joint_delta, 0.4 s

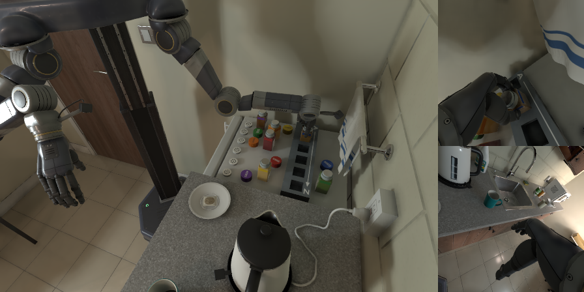R joints 52 63 -78 127 40 -97 59, 425 -158 302, 0 0 -100, 100 0 0, 96, tips 15 -12 123, 21 106 124, 4 106 125, -13 107 122, -28 104 102. L joints 51 42 8 47 -42 -85 86, 291 689 88, 0 0 -100, 77 -64 0, 41, tips 15 -17 124, 24 -73 125, 6 -73 126, -10 -42 56, -22 -42 51. Torso joints 748. Base. Camera 910 113 791, -68 18 -71, 32 94 -7

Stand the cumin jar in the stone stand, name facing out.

R500500500501500500500500 L499476503596503449448506t501503500i499495500m500495500r500501501l501500500 B500500500
